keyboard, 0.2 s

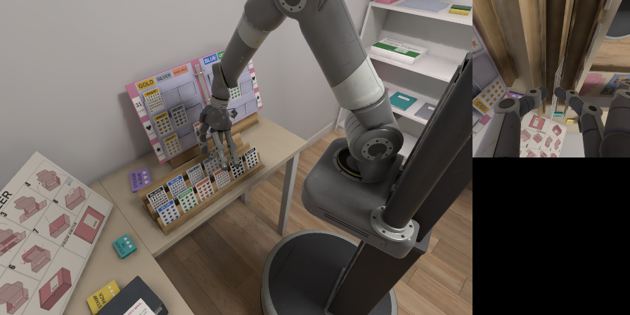R -123 660 742, -28 93 -24, 67 0 -75, 11, tips 0 -18 176, 30 122 159, 0 16 178, -30 124 157. Base. Camera 1558, -2 68 73, 100 3 0

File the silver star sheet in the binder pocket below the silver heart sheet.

> d6 f16 s5 k1
